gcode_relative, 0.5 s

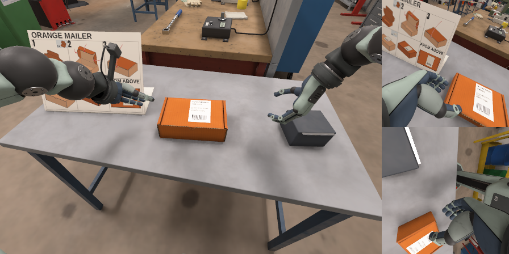R 536 -180 177, 52 60 -61, -78 3 -63, 50, tips 13 8 104, 18 71 105, 4 71 105, -10 70 102. L 519 189 182, 35 -75 -57, -64 -63 44, 50, tips 13 -8 104, 17 -70 105, 3 -71 105, -10 -71 102. Base. Camera 133 10 495, 67 9 -73, 12 -99 0

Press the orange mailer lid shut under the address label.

T1 G91 G1 X-2.1 Y-0.1 Z1.1 A0.0 B0.0 C0.0 S50.2
T2 G91 G1 X0.0 Y0.0 Z0.0 A0.0 B0.0 C0.0 S49.6
